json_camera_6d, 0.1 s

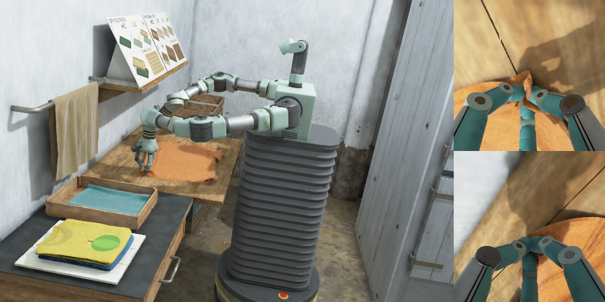R -412 -85 2158, -67 68 30, 75 61 27, 0, tips 0 -5 147, 5 4 148, -10 6 147. L -365 76 1876, -19 91 36, -98 -18 -8, 3, tips 0 5 147, 10 -7 146, -8 -7 147. Base. Camera 1593, 11 -93 -35
{"right": {"position": [-0.412, -0.085, 2.158], "rotation": [-0.002, -0.407, 0.914, 0.746, 0.608, 0.272], "gripper": 0.000, "thumb": [0.000, -0.005, 0.147], "index": [0.005, 0.004, 0.148], "middle": [-0.010, 0.006, 0.147]}, "left": {"position": [-0.365, 0.076, 1.876], "rotation": [0.012, 0.366, -0.930, -0.981, -0.176, -0.082], "gripper": 0.003, "thumb": [0.000, 0.005, 0.147], "index": [0.010, -0.007, 0.146], "middle": [-0.008, -0.007, 0.147]}, "base": [0.000, 0.000, 0.000]}

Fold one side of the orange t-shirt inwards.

{"right": {"position": [-0.397, -0.091, 2.156], "rotation": [-0.004, -0.408, 0.913, 0.754, 0.598, 0.270], "gripper": 0.038, "thumb": [0.000, 0.024, 0.127], "index": [-0.027, -0.016, 0.116], "middle": [0.022, -0.013, 0.118]}, "left": {"position": [-0.362, 0.075, 1.875], "rotation": [0.011, 0.368, -0.930, -0.975, -0.201, -0.091], "gripper": 0.033, "thumb": [0.000, -0.022, 0.127], "index": [-0.021, 0.012, 0.120], "middle": [0.024, 0.014, 0.118]}, "base": [0.000, 0.000, 0.000]}
